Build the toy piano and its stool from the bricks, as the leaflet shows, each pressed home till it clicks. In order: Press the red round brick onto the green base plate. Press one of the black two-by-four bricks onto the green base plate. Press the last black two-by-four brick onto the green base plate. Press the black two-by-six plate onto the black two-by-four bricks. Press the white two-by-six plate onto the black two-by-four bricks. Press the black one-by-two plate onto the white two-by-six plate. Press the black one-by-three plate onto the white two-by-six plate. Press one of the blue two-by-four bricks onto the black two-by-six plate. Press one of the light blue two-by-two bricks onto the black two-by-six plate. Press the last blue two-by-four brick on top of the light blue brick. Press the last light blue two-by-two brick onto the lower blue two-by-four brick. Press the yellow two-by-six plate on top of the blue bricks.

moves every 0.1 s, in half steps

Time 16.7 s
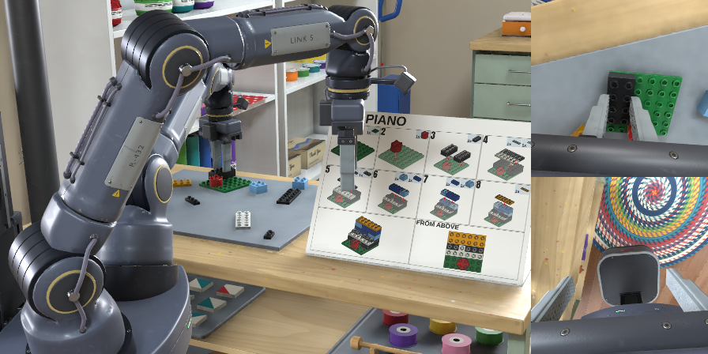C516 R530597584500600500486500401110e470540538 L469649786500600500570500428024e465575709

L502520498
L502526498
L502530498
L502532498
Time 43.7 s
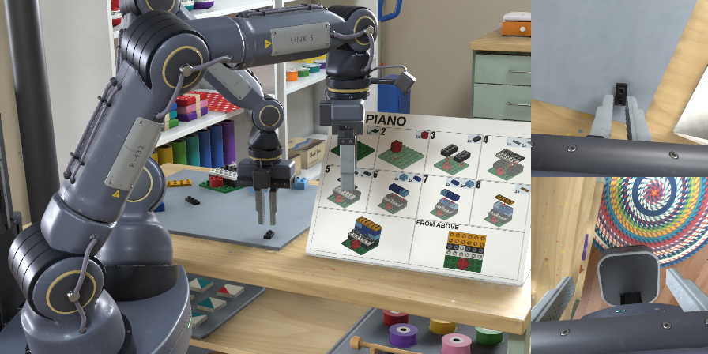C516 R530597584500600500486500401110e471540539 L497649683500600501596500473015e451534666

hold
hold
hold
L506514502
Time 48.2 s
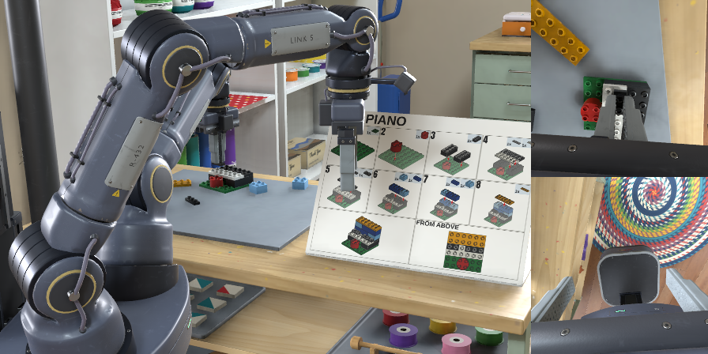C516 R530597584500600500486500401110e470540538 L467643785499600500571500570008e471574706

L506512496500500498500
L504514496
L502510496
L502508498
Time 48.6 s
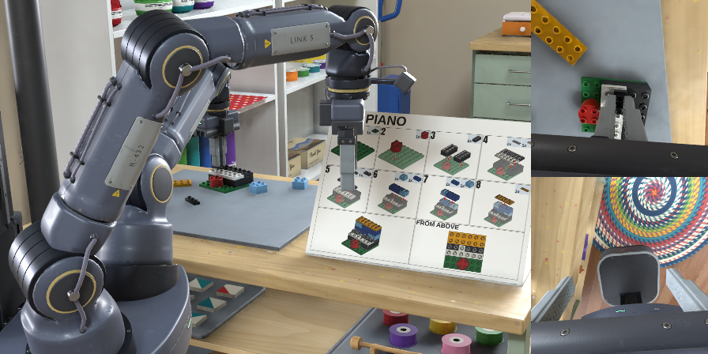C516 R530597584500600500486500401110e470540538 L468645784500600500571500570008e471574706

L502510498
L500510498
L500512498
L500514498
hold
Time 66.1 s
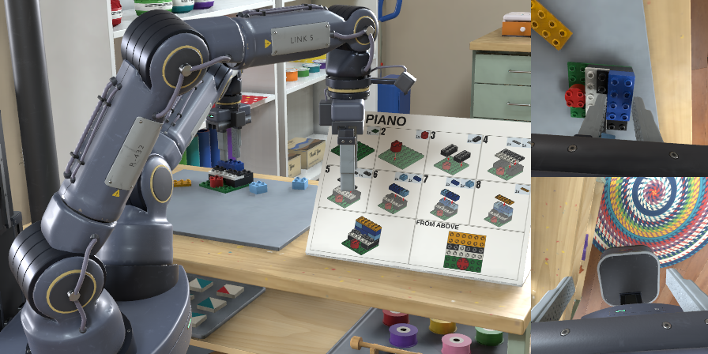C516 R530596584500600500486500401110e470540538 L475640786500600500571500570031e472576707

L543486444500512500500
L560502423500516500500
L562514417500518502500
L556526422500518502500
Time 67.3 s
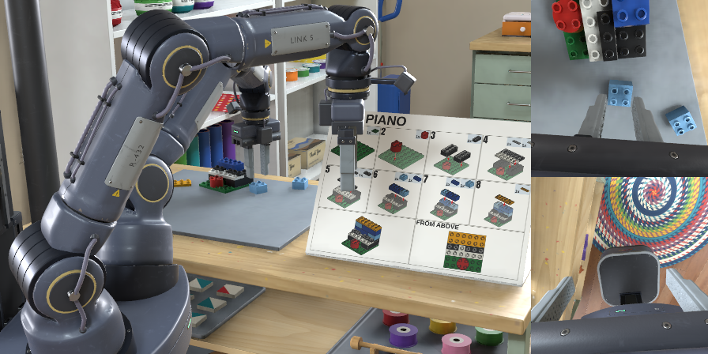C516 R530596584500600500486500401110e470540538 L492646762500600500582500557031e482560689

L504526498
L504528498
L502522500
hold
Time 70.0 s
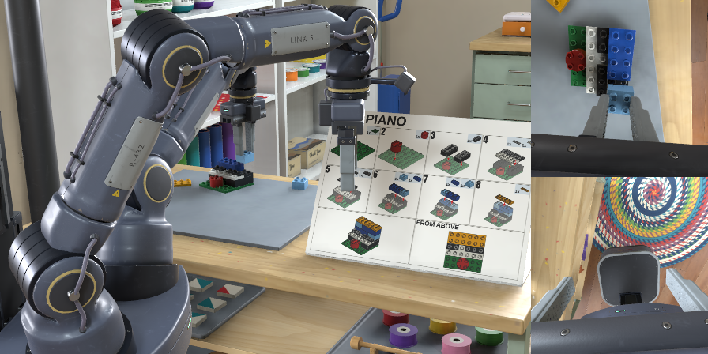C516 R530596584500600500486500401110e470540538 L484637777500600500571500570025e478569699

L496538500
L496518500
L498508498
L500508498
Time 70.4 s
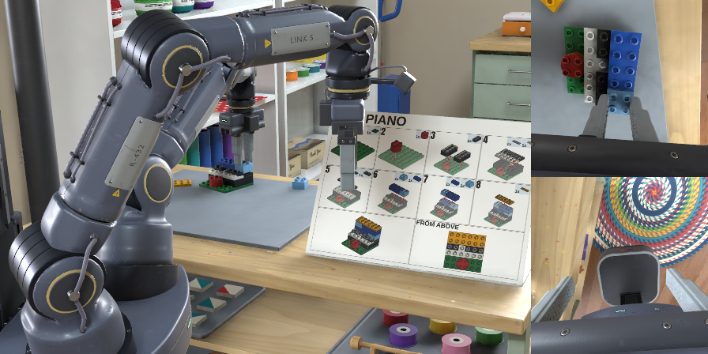C516 R530597584500600500486500401110e470540538 L483642777500600500571500570025e478570700

L502512498
L502518498
L502520498
hold
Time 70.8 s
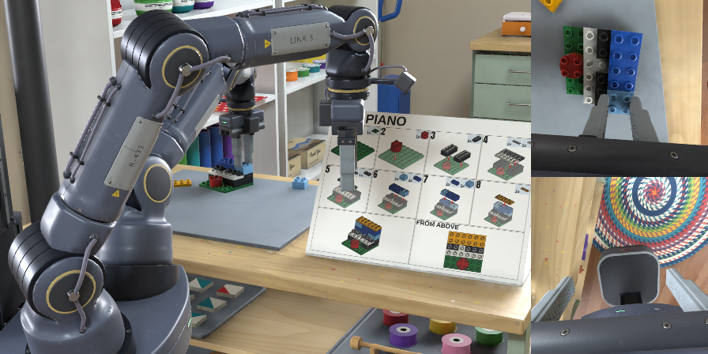C516 R530597584500600500486500401110e471540539 L483643777500600501571499570025e478570700

hold
L502508498
L502504498498498502514
L502502498498498502506
hold
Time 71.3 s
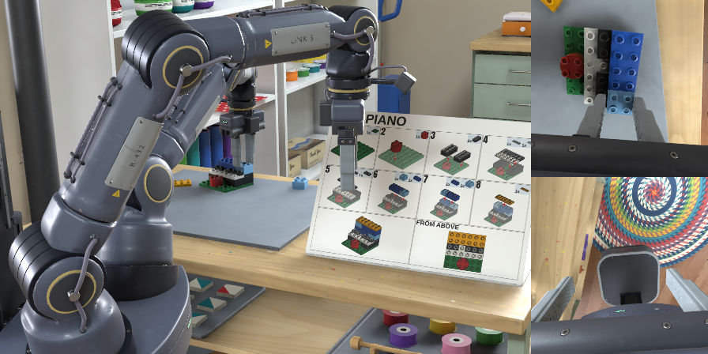C516 R530597585500600500486500401110e471540539 L483643777500600500571501571038e478571700

L502502496500500500500
hold
L502500498
L502498498
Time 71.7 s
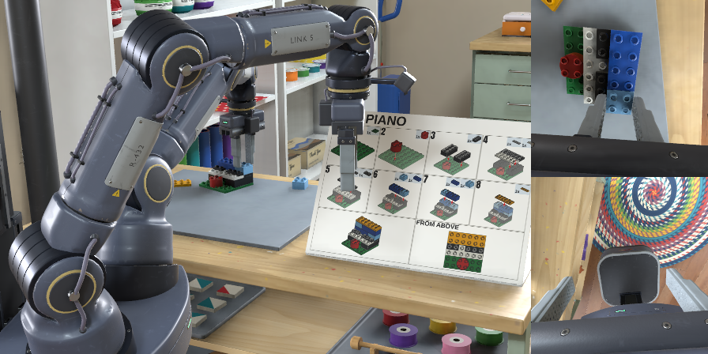C516 R530596584500600500486500401110e470540538 L483643777500600500571500570031e478571700

L502486498
L496474494
L473476475500504500500
L444486451500508500500
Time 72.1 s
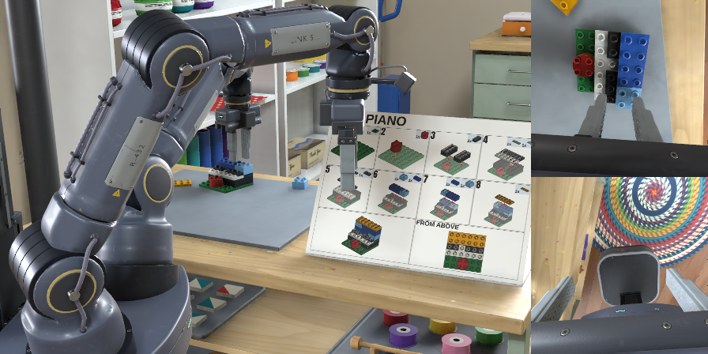C516 R530597585500600500486500401110e470540538 L479639774500600500572500569031e477567698

L421492432500510500500
L411494424500510500500
L411498422500512500500
L406500418500512502500
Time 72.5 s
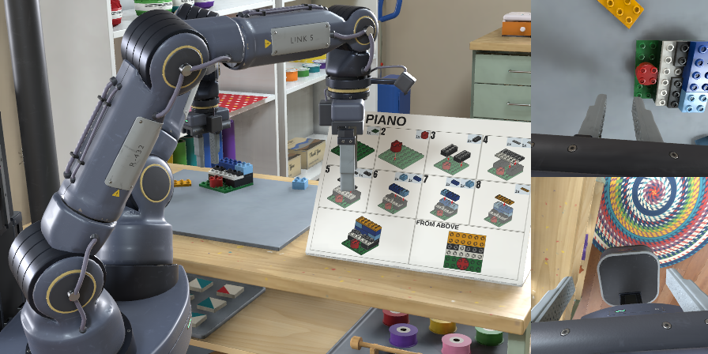C516 R530597584500600500486500401110e470540539 L460638759500600500578499563031e469550687

L410504420500510502500
L408506420498510502500
L410508420498512502500
L410510418500512502500
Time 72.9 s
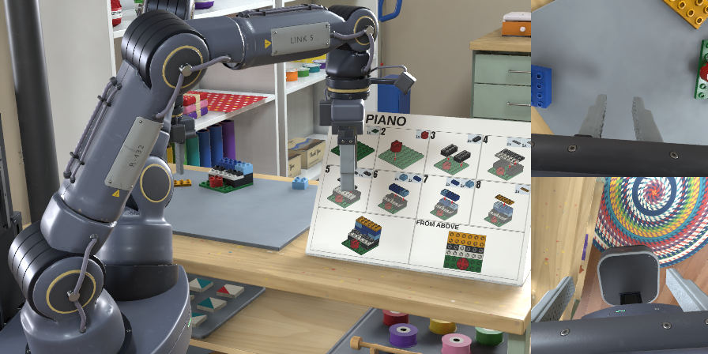C516 R530597584500600500486500401110e471540539 L440639743500600500583500556031e458540678

L408514416500510500500
L412516418498510500500
L425514431498510502500
L439514441500508502500
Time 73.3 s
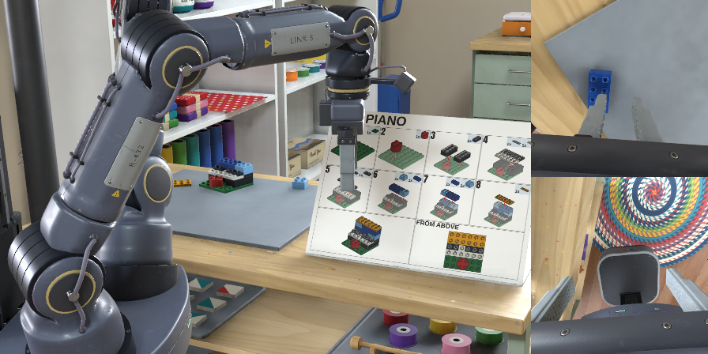C516 R530597584500600500486500401110e471540539 L422642727500600500587500550031e449535670

L462518460
L483520477
L496514490498500502500
hold
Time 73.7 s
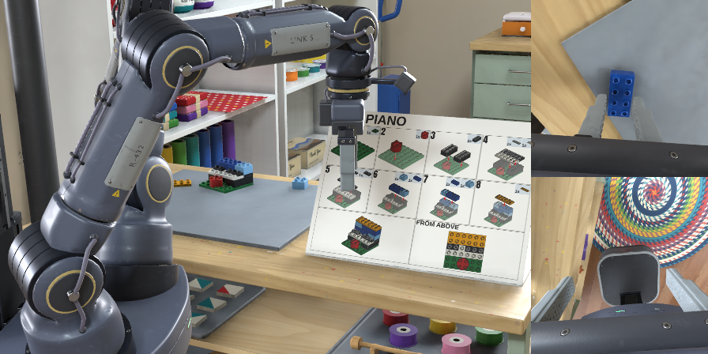C516 R530597585500600500486500401110e471540539 L418646724500600500587500549031e449535671

hold
hold
L508512496
L508524496500502500500
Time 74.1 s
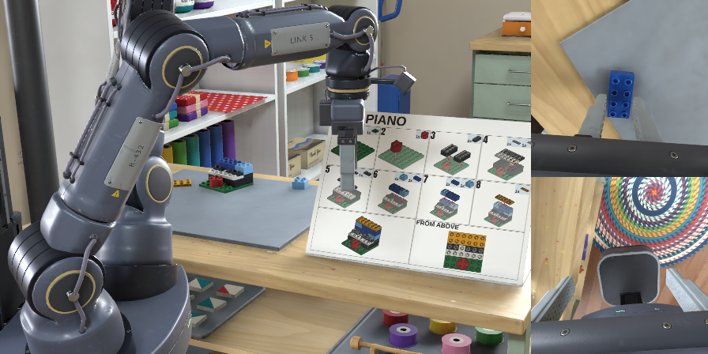C516 R530597584500600500486500401110e471540539 L418647724500600500588500548031e449536672

L508526496
L504520494
L504510494
hold
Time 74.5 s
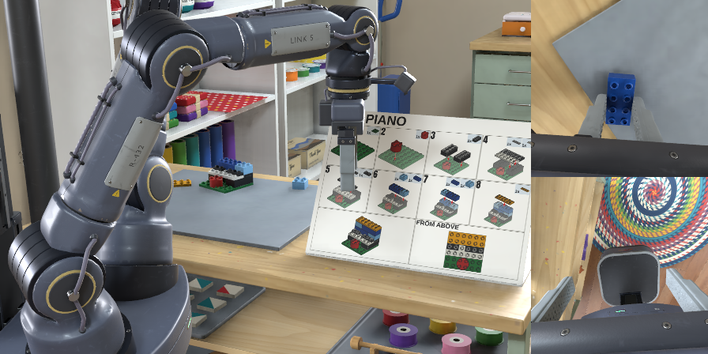C516 R530597584500600500486500401110e471540539 L418651723500600500588500548031e452538675

L504500496
L504500496500500500469
hold
hold
hold
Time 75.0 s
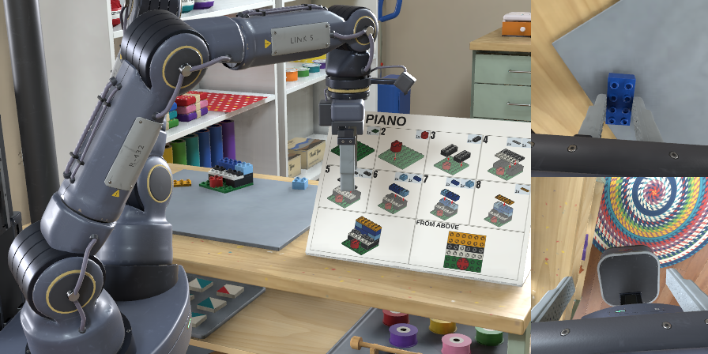C516 R530597584500600500486500401110e471540539 L418651723500600500588500548031e451538675

hold
hold
hold
hold
L506472496
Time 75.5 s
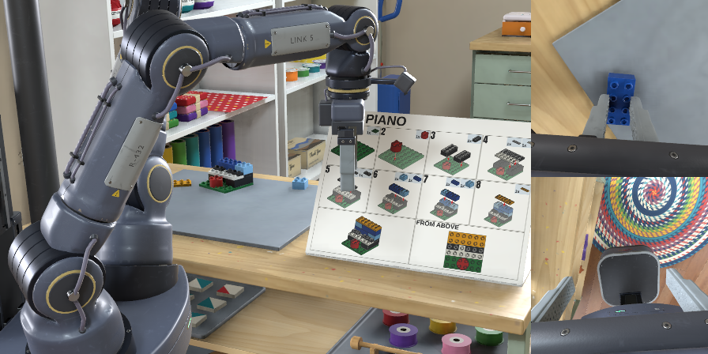C516 R530597584500600500486500401110e471540539 L418651723500600500588500548024e451538675

L510448500
L531448521500496500500
L558466545500492500500
L579476566500490502500
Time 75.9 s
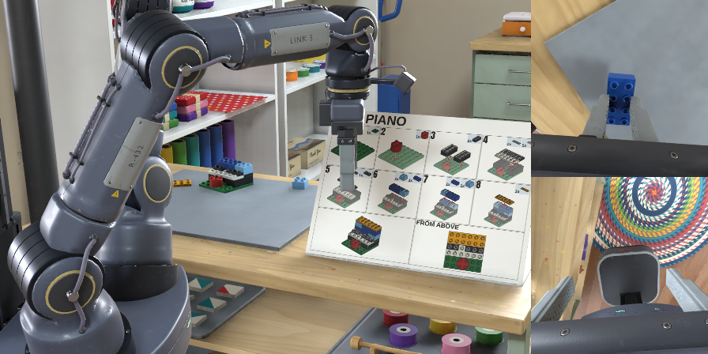C516 R530597584500600500486500401110e471540539 L426641730500600500586500551024e449535670

L589474574500490502500
L591476576500490500500
L591476578500488498500
L591480578500488500500
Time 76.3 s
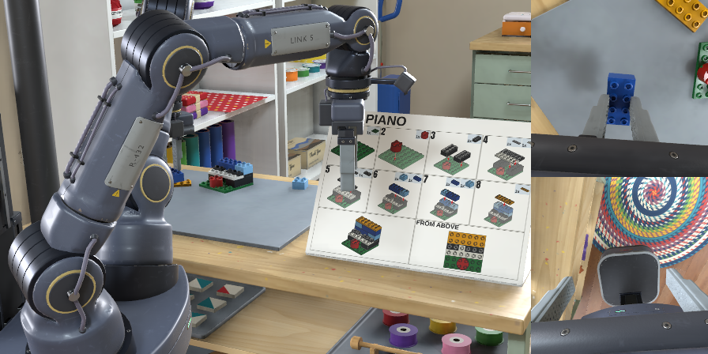C516 R530597584500600500486500401110e471540539 L444636748500600500581501558024e457540677

L594482580500488500500
L591488576502488500500
L589490578502488498500
L590492580502488498500
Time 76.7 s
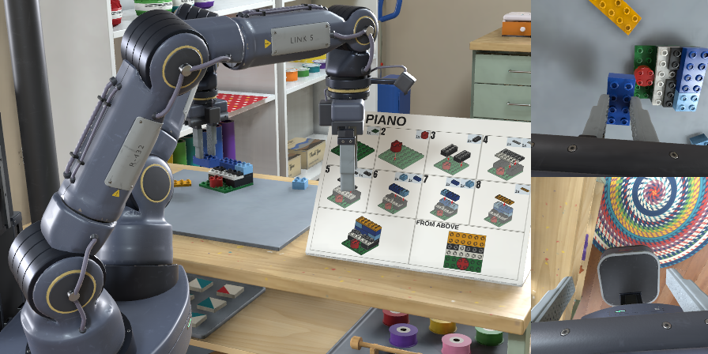C516 R530597584500600500486500401110e470540539 L464633765500600500576501565024e469551688

L590494580500490500500
L583496572502490500500
L569500559502490500500
L542506536
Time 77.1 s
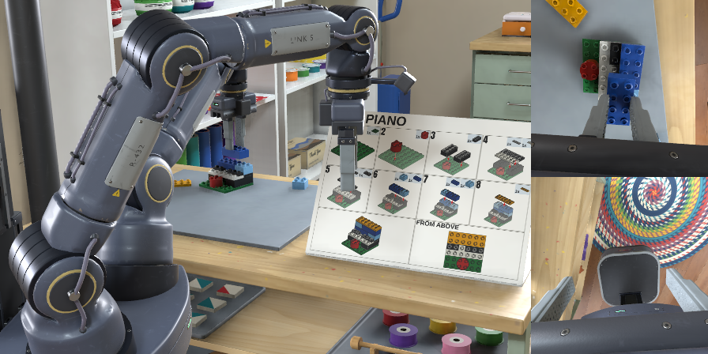C516 R530597585500600500486500401110e470540538 L479632779499600499571501570024e475567699

L519512517
L508512506
L504508500
hold
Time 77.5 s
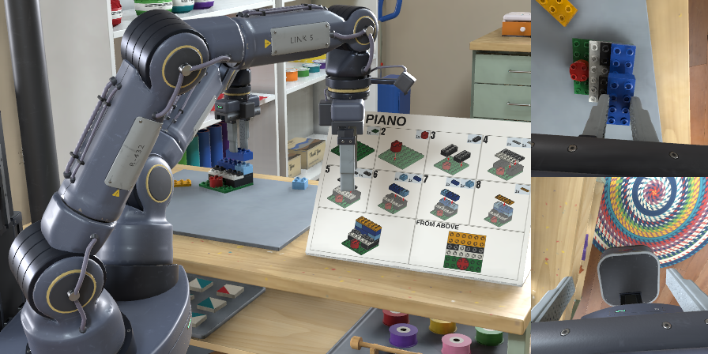C516 R530597584500600500486500401110e470540538 L481634780499600500571501570024e476571702

hold
hold
L500508498
L498516500
L500516500500500498500
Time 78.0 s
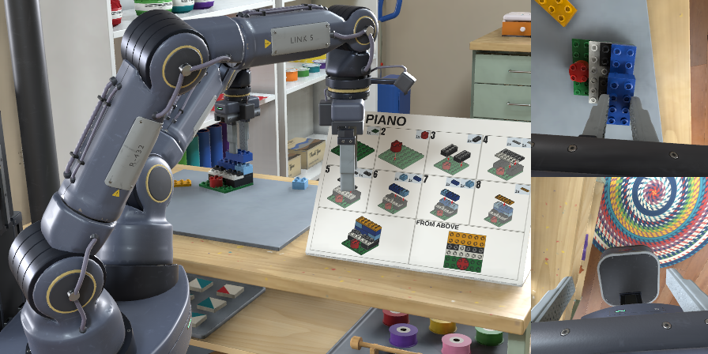C516 R530597584500600500486500401110e470540538 L480636780499600500571500570024e476571702

L500510498
L502508498500500500500
L502508498
L502514498
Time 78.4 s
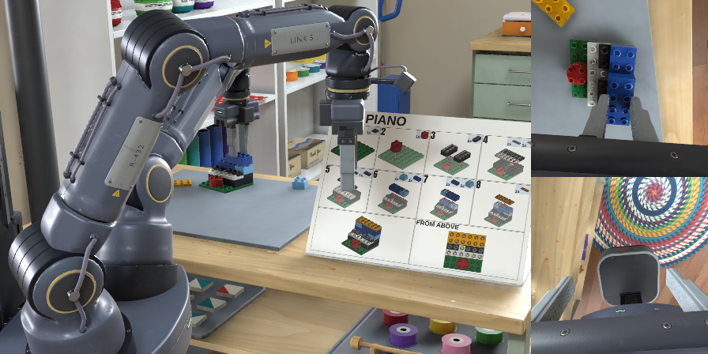C516 R530597584500600500486500401110e470540538 L480637780500600500571500570024e476571702

L502520498
L502526498
L502532498
L502532498
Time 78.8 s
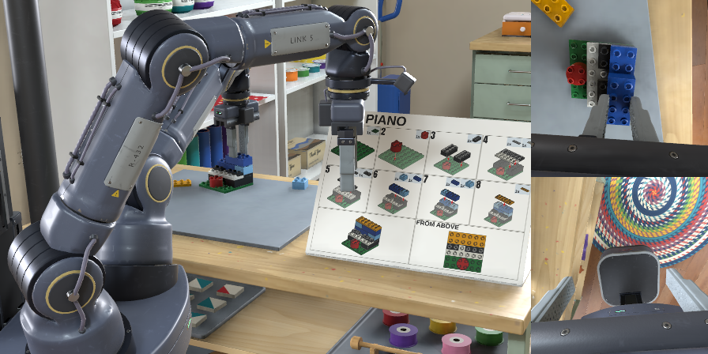C516 R530597584500600500486500401110e471540539 L480638780500600501571499570024e476571702

hold
hold
L502514498
L502504498498500502515
L502502498498500500506
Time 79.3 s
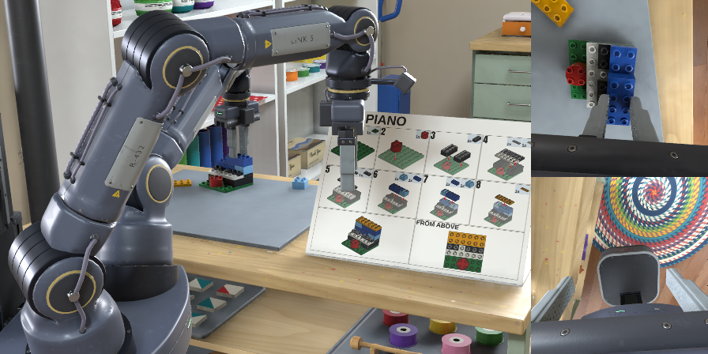C516 R530597585500600500486500401110e471540539 L480638780500600500571500570026e476572702

L502502498500500500500
hold
hold
L500500496
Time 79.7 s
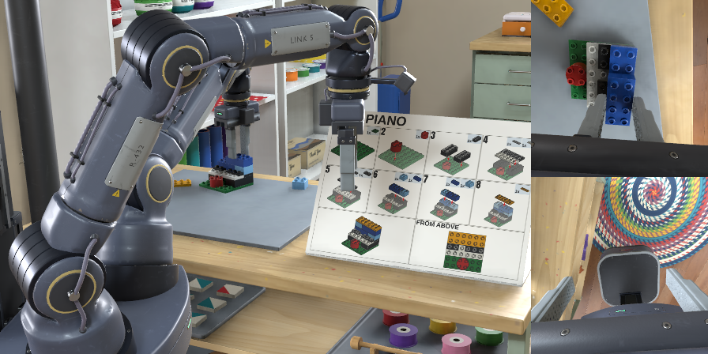C516 R530596584500600500486500401110e470540538 L480638780500600500571500570031e476571702

L500498496
L502486498
L508474496500504500500
L533474489500526500500
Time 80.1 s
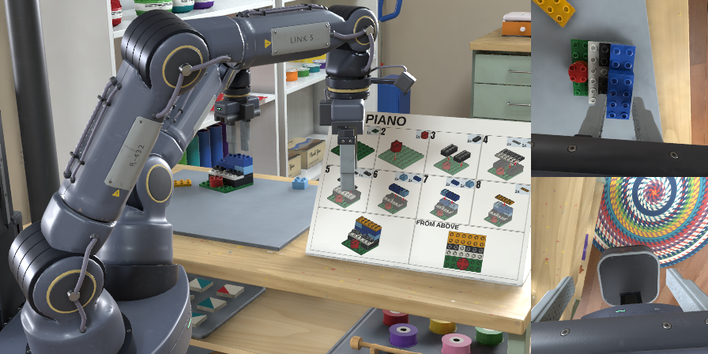C516 R530596584500600500486500401110e470540538 L481635780500600500573500568030e476570702

L561484479500552500500
L583492472500570500500
L598500466500580500500e523498485
L602520467500584502500
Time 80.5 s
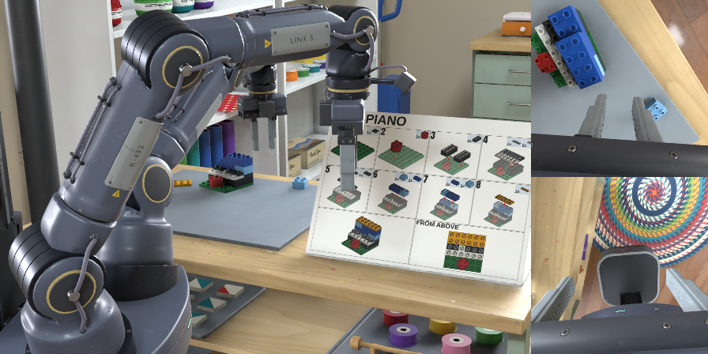C516 R530597584500600500486500401110e470540538 L499633774500600500597500523030e480570698

L600542467500586502500
L587552472500578500500
L571550477500566500500
L547540484500542500500
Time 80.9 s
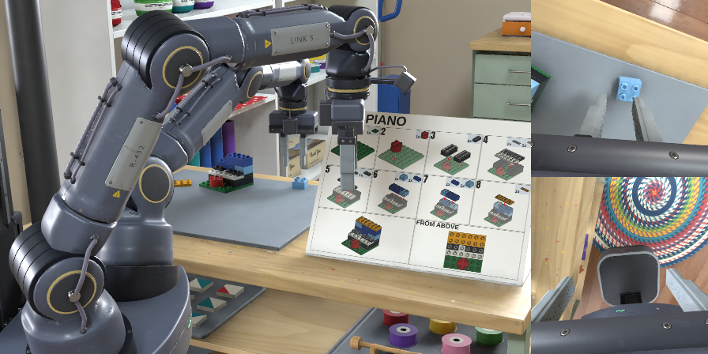C516 R530596584500600500486500401110e470540538 L516643768499600500595501470030e487575697

L524530491
L510516496
hold
hold
L502500500
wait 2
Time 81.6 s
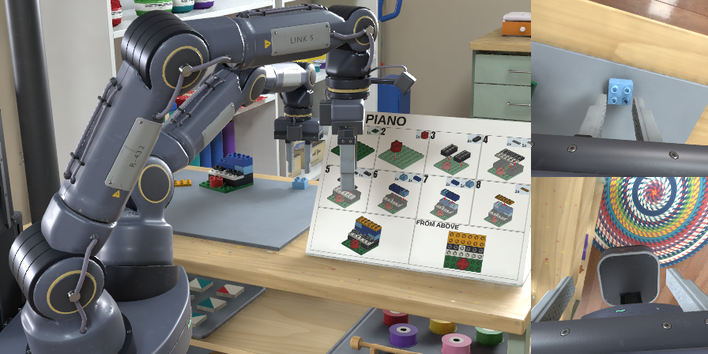C516 R530597584500600500486500401110e470540538 L517646768500600500595500468030e489576697

hold
L502500502
hold
L502502500
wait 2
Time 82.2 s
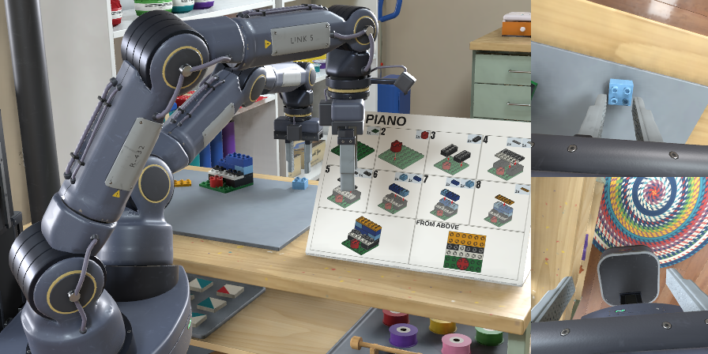C516 R530597584500600500486500401110e470540538 L517646768500600500595500468030e489577697

L504514500
L504526500
L504528500
L502522500
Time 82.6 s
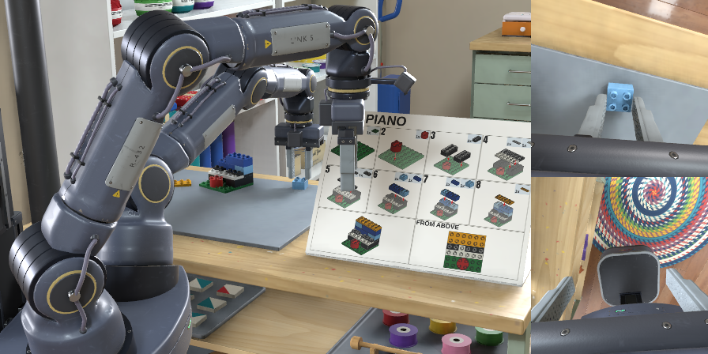C516 R530597584500600500486500401110e470540538 L517650768500600500595500468030e489578697

hold
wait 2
L502504500500500500470
hold
hold
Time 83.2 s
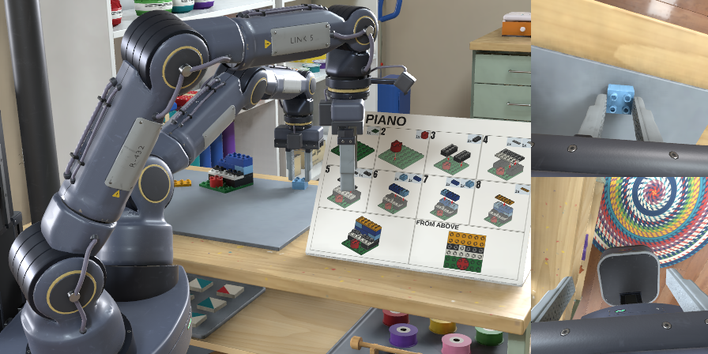C516 R530596584500600500486500401110e470540538 L517651768500600500595500468030e489578697

hold
hold
hold
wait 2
L502476500
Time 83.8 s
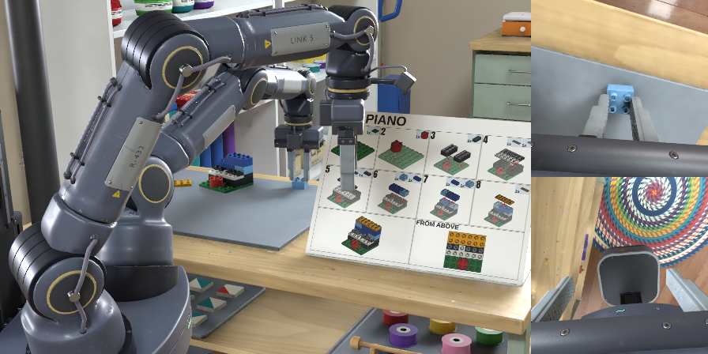C516 R530597584500600500486500401110e470540539 L517651768500600500595500468024e489578697

L498448502500498500500
L477436511500482500500
L451442522500464500500
L430442533500450500500
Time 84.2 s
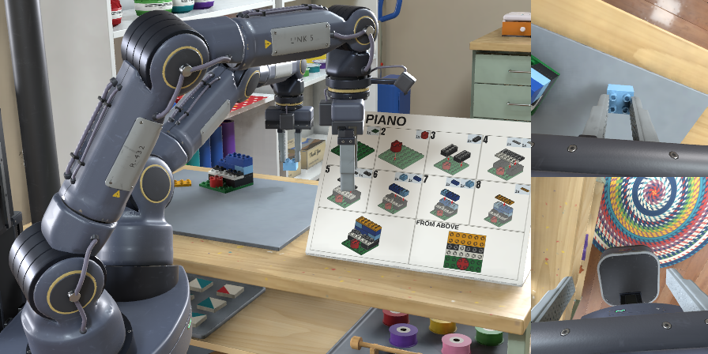C516 R530596584500600500486500401110e470540538 L510638771500600500599500485024e486575698

L420438536500444500500
L412444540500438500500
L408458542500434500500
L404480544500432500500
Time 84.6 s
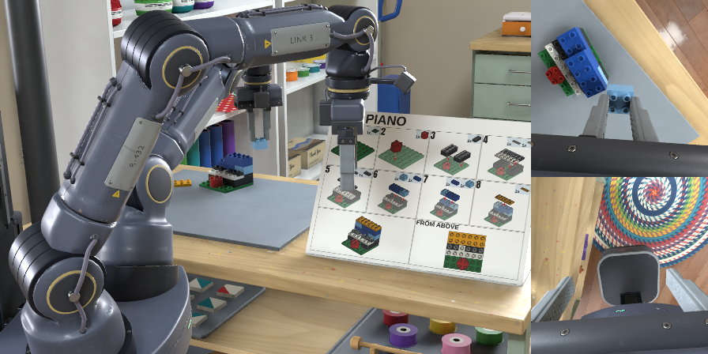C516 R530596584500600500486500401110e470540538 L494628779500600500597500524024e477573703

L402496544500430500500
L410508540500434500500
L424512533500442502500
L455514518500466502500
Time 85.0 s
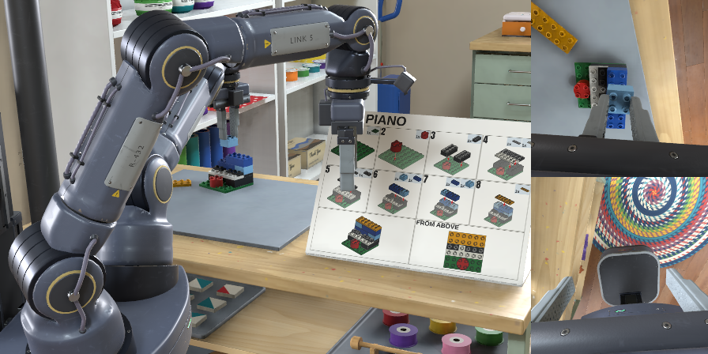C516 R530596585500600500486500401110e470540538 L473629788500600500573500569024e467579710

L480518507
L496514502
L502510500
L502504498
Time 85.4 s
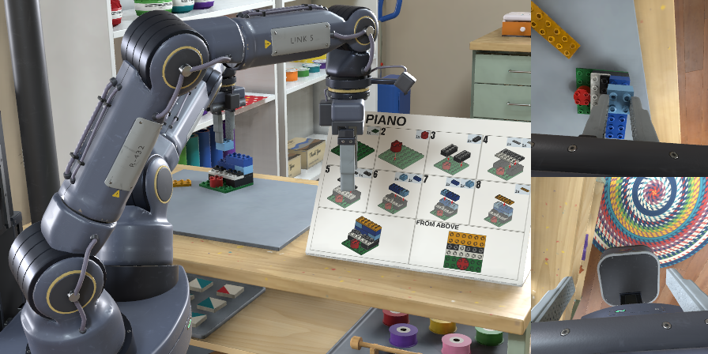C516 R530597584500600500486500401110e470540538 L472631789500600500571500570024e466581711

hold
hold
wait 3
L502502496
hold
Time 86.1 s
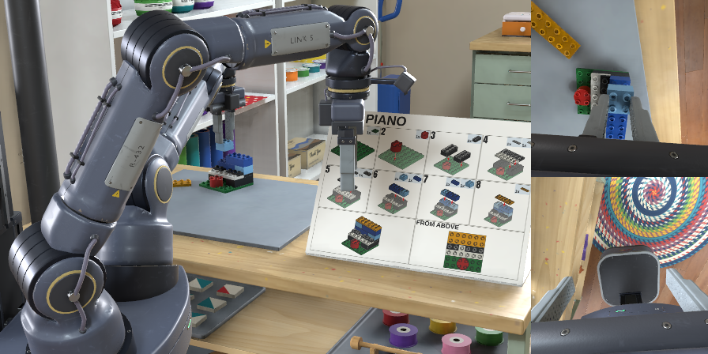C516 R530597584500600500486500401110e470540538 L472631789500600500571500570024e466581711

L502502496
hold
L502502496
hold
L502512496
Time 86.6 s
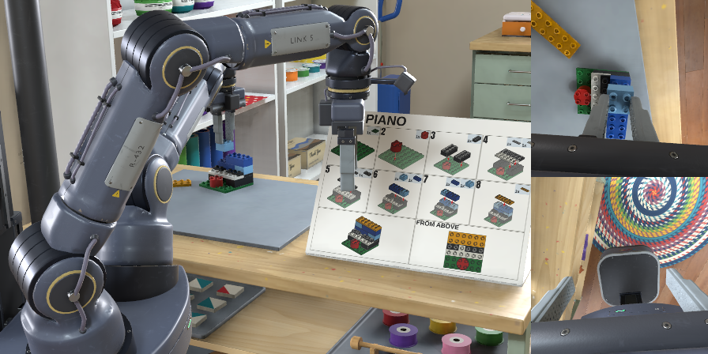C516 R530597584500600500486500401110e470540538 L472631789500600500571500570024e466580711

L502532496
L504536496500498500500
L504524496
L504512496
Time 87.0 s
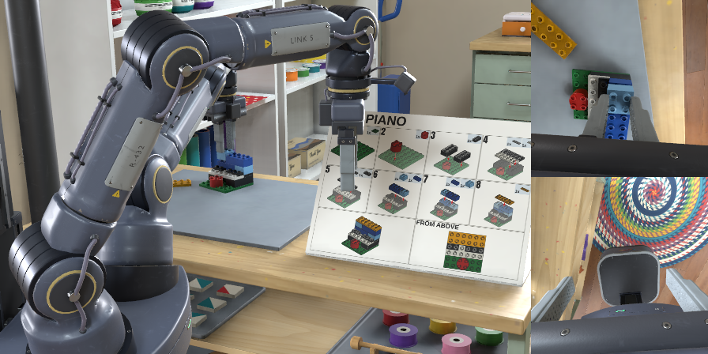C516 R530597584500600500486500401110e470540538 L472637789500600500571500571024e468580710

L502508496
L502510496
L502516496
L502518496
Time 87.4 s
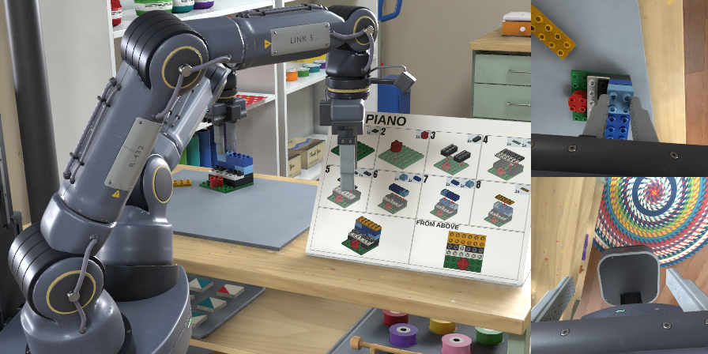C516 R530596584500600500486500401110e470540538 L472638789500600501571500571024e469579710

L502518496
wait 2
L502508496
L502504496498500500514
L502502496498500500506
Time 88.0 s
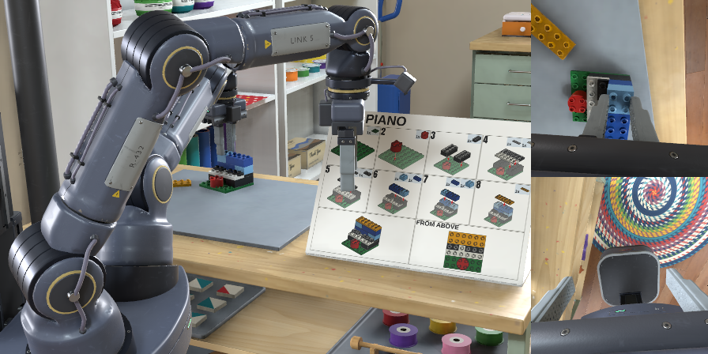C516 R530597585500600500486500401110e471540539 L472638789500600500571500571024e469579710

hold
hold
L500498498
L500484498
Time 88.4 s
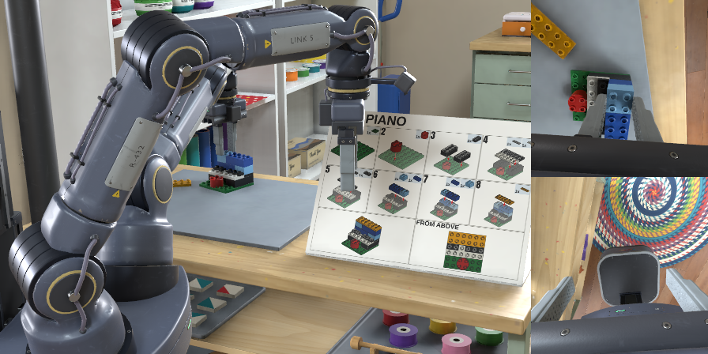C516 R530597584500600500486500401110e470540538 L472638789500600500571500571030e468580710

L496474496500496500500
L474476491502480500500
L447486486500458500500
L425500479500442500500e480464489
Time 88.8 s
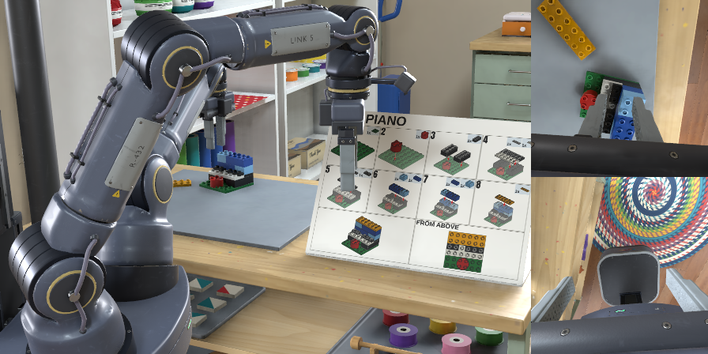C516 R530596584500600500486500401110e470540538 L464634787500600500554500584030e467575708

L415516476500436500500
L413534476500432500500
L413550478500432500500
L423556478500438500500
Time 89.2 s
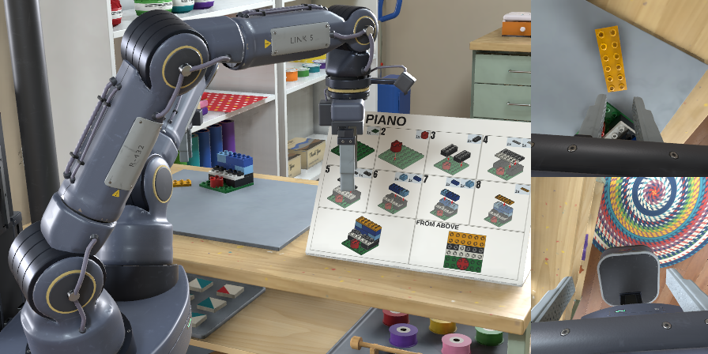C516 R530597584500600500486500401110e471540538 L448640783501600500514500599030e465570706

L437552481500446502500
L462538488500468502500
L482528493
L496516496
